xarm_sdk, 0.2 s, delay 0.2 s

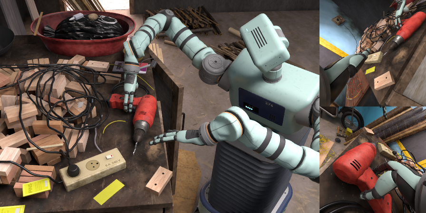R 466 -386 34, 1 1 -100, 89 46 1, 64, tips 13 4 105, 18 80 107, 4 80 106. L 617 -54 113, 9 -17 -98, -46 87 -19, 25, tips 47 -87 63, 23 -120 81, 4 -129 86. Camera 1201 320 861, -61 -47 -64, -63 78 2
right.set_servo_cartesian([466.3, -386.1, 34.4, 179.3, -0.1, 117.7])
right.set_gripper_position(676)
right.move_thumb(12.7, 3.7, 104.9)
right.move_index(17.6, 80.4, 106.8)
right.move_middle(3.6, 80.3, 105.6)
left.set_servo_cartesian([617.3, -53.7, 112.7, -168.8, 0.0, -151.9])
left.set_gripper_position(261)
left.move_thumb(46.7, -87.2, 62.6)
left.move_index(22.5, -120.5, 81.4)
left.move_middle(3.8, -128.7, 85.8)

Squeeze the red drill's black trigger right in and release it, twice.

right.set_servo_cartesian([467.3, -385.7, 33.8, 179.4, -0.1, 117.7])
right.set_gripper_position(513)
right.move_thumb(15.7, 44.9, 95.6)
right.move_index(16.5, 56.3, 106.8)
right.move_middle(3.6, 65.1, 103.7)
left.set_servo_cartesian([618.1, -53.3, 112.2, -168.8, 0.0, -151.9])
left.set_gripper_position(256)
left.move_thumb(46.9, -87.6, 61.9)
left.move_index(22.4, -119.6, 82.1)
left.move_middle(3.7, -128.3, 86.0)
